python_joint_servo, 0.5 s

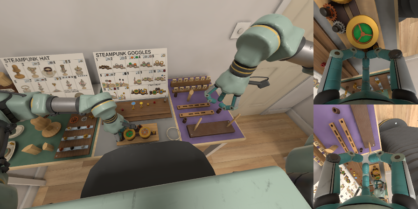R joints 97 65 -78 133 -120 126 74, 344 -290 1035, 0 0 -100, -67 74 0, 16, tips 0 -16 132, 14 8 132, -14 8 133. L joints 80 38 -101 128 -137 98 -111, 366 141 839, 0 0 -100, -99 -12 0, 6, tips 0 11 132, 10 -6 132, -9 -5 133. Torso joints 360. Base. Head -8 52. Camera 100 -11 1387, 61 -9 -79, -14 -99 0
right.servo_j([1.688, 1.134, -1.359, 2.325, -2.090, 2.197, 1.287])
right.gripper.move(0.016)
right.move_thumb(0.000, -0.016, 0.132)
right.move_index(0.014, 0.008, 0.132)
right.move_middle(-0.014, 0.008, 0.133)
left.servo_j([1.396, 0.660, -1.756, 2.230, -2.391, 1.711, -1.935])
left.gripper.move(0.006)
left.move_thumb(0.000, 0.011, 0.132)
left.move_index(0.010, -0.006, 0.132)
left.move_middle(-0.009, -0.005, 0.133)
torso.move(0.360)
base.move(0.000, 0.000, 0.000)
head.move(-0.140, 0.907)

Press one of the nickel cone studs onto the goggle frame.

right.gripper.move(0.015)
left.servo_j([1.376, 0.657, -1.769, 2.215, -2.410, 1.694, -1.934])
left.gripper.move(0.003)
left.move_thumb(0.000, -0.004, 0.120)
left.move_index(-0.009, 0.007, 0.115)
left.move_middle(0.012, 0.005, 0.112)
